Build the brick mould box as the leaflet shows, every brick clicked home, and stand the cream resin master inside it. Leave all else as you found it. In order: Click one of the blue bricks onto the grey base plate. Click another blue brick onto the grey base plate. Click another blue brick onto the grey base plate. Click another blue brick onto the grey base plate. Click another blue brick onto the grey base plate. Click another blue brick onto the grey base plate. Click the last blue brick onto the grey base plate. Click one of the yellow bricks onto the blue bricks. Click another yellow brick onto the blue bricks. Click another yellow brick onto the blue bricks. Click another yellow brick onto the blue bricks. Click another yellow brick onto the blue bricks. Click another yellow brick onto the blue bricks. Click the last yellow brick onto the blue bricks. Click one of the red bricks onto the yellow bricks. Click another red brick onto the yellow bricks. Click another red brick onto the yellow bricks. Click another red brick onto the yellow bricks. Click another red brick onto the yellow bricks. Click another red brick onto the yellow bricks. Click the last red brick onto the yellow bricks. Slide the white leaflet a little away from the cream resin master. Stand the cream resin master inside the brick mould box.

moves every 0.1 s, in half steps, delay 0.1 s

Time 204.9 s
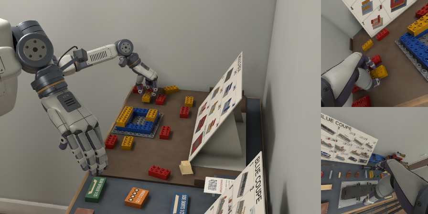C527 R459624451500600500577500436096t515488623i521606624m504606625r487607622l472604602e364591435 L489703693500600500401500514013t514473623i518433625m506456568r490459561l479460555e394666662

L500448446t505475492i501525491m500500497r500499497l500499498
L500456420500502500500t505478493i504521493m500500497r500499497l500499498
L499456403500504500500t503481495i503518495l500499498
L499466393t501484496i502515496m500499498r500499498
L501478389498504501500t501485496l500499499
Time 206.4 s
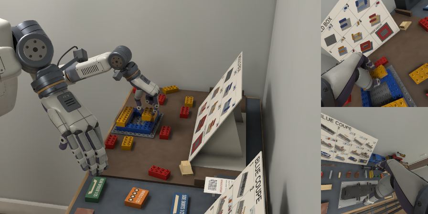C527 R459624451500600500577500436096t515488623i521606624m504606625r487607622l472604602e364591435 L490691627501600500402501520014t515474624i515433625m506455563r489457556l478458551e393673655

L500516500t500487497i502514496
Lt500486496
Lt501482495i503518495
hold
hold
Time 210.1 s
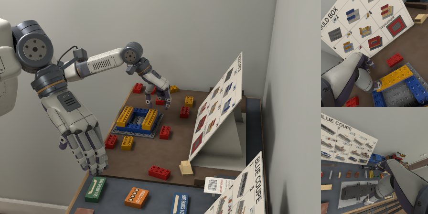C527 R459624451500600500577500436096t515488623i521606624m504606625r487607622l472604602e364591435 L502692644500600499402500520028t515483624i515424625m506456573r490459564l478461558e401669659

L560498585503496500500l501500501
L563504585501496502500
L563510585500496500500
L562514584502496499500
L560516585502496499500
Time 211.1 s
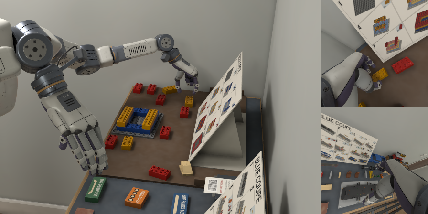C527 R459624451500600500577500436096t515488623i521606624m504606625r487607622l472604602e364591435 L531696686500600499401500514028t515483624i515424625m506456574r490459566l479461560e432655662

L506522511
L498518501
hold
hold
hold
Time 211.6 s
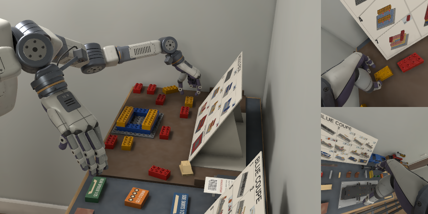C527 R459624451500600500577500436096t515488623i521606624m504606625r487607622l472604602e364591435 L533700689500600500401500513028t515483624i515424625m506456574r490459566l479461560e436653661

L500512500
L500526500499500498500
L500534500
L502532499t500495501i500505501
L502522499t500497500i500503500
L500512500t501485498i501514498m500500498r500500498l500500498
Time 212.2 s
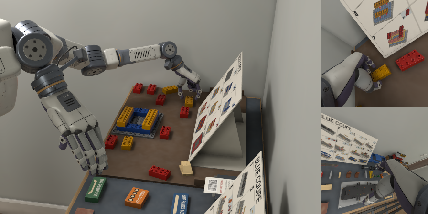C527 R459624451500600500577500436096t515488623i521606624m504606625r487607622l472604602e364591435 L533706689500600500401500513027t515482624i515424625m506456574r490459566l479461560e437655659

Lt500496500i500506500m500500501r500501500l500501500
Li499503500m500500501l500500501
Lt500495499i500506499m500500501l500500501
L500502500t502480494i503520493m500500497r500499498l500499498
Lt503468488i505531487r500500497l501500497
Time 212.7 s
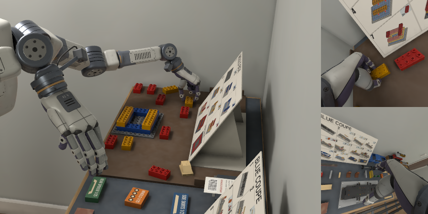C527 R459624451500600500577500436096t515488623i521606624m504606625r487607622l472604602e364591435 L533707689500600500401500513017t515476624i515432625m506456574r490460566l479461560e437655659

Lt503468488i505531487m500500497l501499497
Lt503467487i505532486m500500497r500500497l501499497
L500494500m500500497r500500497
L500466500t503469488i505530487m500500497l500500498
L499438498500498500500t503472490i505528490m500500497r500500497l500500498
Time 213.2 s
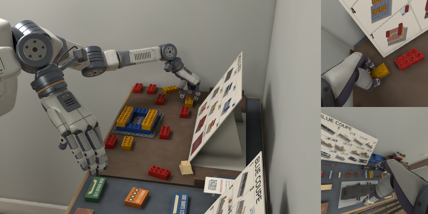C527 R459624451500600500577500436096t515488623i521606624m504606625r487607622l472604602e364591435 L533707689500600500401500513013t515473624i515433624m506456569r490460562l479460555e437655659

L491442492500490500500t503475492i504525491m500500497l500500498
L482462487500482500500t504477493i500523492m500500497r500499497l500499498
L471480480500472500500t505479493i499522492m500500497l500499498
L466484476500466500500t505480494i500520493r500499498
L462486474498464501500t505482495i500518494m500499498r500499499l500499498e445520508
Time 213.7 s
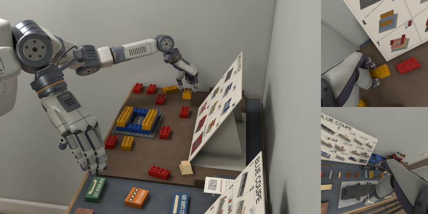C527 R459624451500600500577500436096t515488623i521606624m504606625r487607622l472604602e364591435 L530696687500600500400500501013t514473624i518433625m506456565r490459558l478459552e429656662

L462484474498462501500t503482495r500499499
L462484472500462500500
L462488472500462500500r499499499
L462488472498462501500t501479494i502519494r499499499
L462490472498460501500t502478493i503521493r499498499
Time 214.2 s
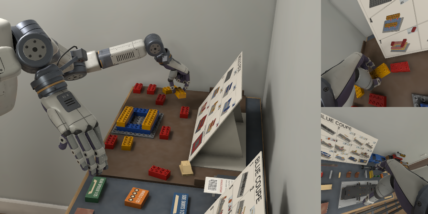C527 R459624451500600500577500436096t515488623i521606624m504606625r487607622l472604602e364591435 L520692680501600501405501469015t517474624i516433625m506455563r490458556l478458551e417662662

L462490472498460501500i503521493
L462490472500462500500r500499500
L463492473500462500500t501478493
L463492473500462500500
L463496473498462501500e492514491
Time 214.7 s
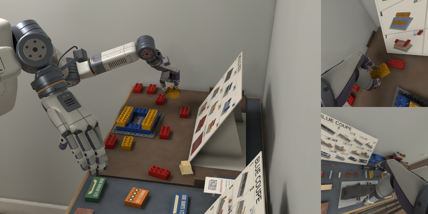C527 R459624451500600500577500436096t515488623i521606624m504606625r487607622l472604602e364591435 L510689673501600500421501438014t517474624i516433625m506455563r490457556l478458550e412668659

L462500472498462501500
L460504473500462503500
L462504472500462503500
L462506472501462502500
L462508472500462500500
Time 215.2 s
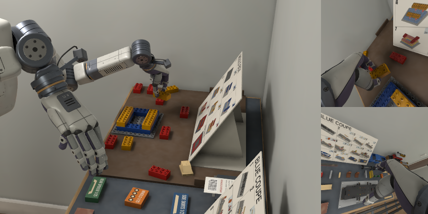C527 R459624451500600500577500436096t515488623i521606624m504606625r487607622l472604602e364591435 L501689666500600500446500416014t516474624i516433625m506455563r490457556l478458550e410672655

L463506473498464501500
L467506475498466501500
L472506481501472502500
L480508485500480500500e502506493
L488514492498488501500
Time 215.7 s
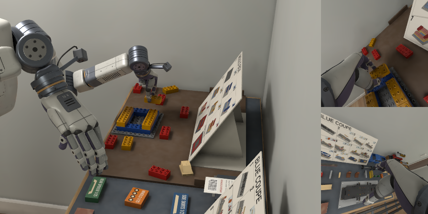C527 R459624451500600500577500436096t515488623i521606624m504606625r487607622l472604602e364591435 L492691659501600501474501403014t516474624i516433625m506455563r490457556l478458550e411677650

L495522497
hold
L501508502
hold
L500500500
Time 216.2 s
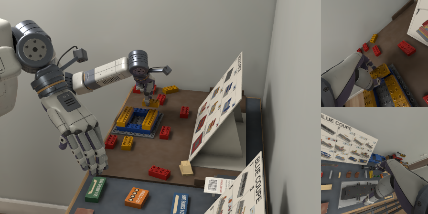C527 R459624451500600500577500436096t515488623i521606624m504606625r487607622l472604602e364591435 L491694658500600500480500402014t516474624i516433625m506455563r490457556l478458550e410678649

hold
L500502500501502502500
L501508502503504500500
L503516500
L500522497
L499522496
